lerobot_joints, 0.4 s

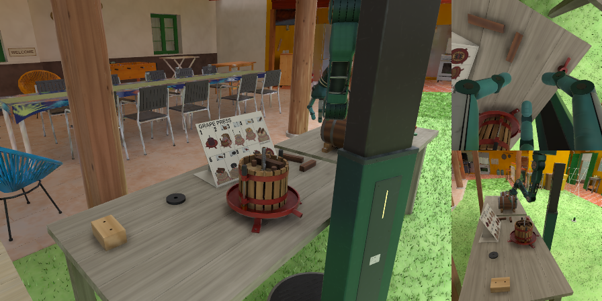R joints 42 5 122 32 -104 136, 353 -181 271, -5 -1 -100, -96 -28 5, 55, tips 0 -36 152, 31 18 153, -31 18 153. Torso joints 836. Base. Camera -746 808 619, 86 -39 -34, -42 -91 -1
{"j1.pos": 42.5, "j2.pos": 5.2, "j3.pos": 122.2, "j4.pos": 32.3, "j5.pos": -103.8, "j6.pos": 135.7, "grip.pos": 37, "thumb_x.pos": 0.0, "thumb_y.pos": -35.9, "thumb_z.pos": 152.4, "index_x.pos": 30.6, "index_y.pos": 17.7, "index_z.pos": 152.8, "middle_x.pos": -30.8, "middle_y.pos": 17.8, "middle_z.pos": 152.9, "t1.pos": 835.8, "forward.pos": 0.0, "left.pos": 0.0, "turn_left.pos": 0.0}

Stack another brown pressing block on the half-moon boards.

{"j1.pos": 36.9, "j2.pos": 3.7, "j3.pos": 104.8, "j4.pos": 29.1, "j5.pos": -87.7, "j6.pos": 127.3, "grip.pos": 37, "thumb_x.pos": 0.0, "thumb_y.pos": -35.9, "thumb_z.pos": 152.4, "index_x.pos": 30.6, "index_y.pos": 17.9, "index_z.pos": 152.7, "middle_x.pos": -30.7, "middle_y.pos": 18.0, "middle_z.pos": 152.9, "t1.pos": 835.8, "forward.pos": 0.1, "left.pos": 0.0, "turn_left.pos": 0.0}
